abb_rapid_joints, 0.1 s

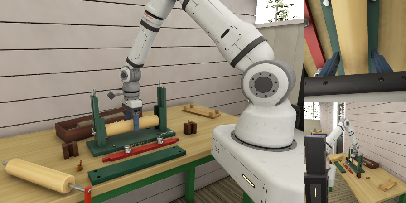R joints 47 39 110 0 31 -68, 402 -372 70, 1 -1 -100, 35 -94 1, 66. Torso joints 511. Base. Camera 449 494 390, -15 -96 -24, -99 16 -2
MoveAbsJ [47.4,38.5,110.3,0.3,30.5,-68.1], vmax, fine, tool0;
g_MoveTo 66.4;
Set_torso [510.6];
Set_base [0.0,0.0,0.0];

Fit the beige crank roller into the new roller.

MoveAbsJ [47.5,38.1,110.3,0.3,31.0,-68.1], vmax, fine, tool0;
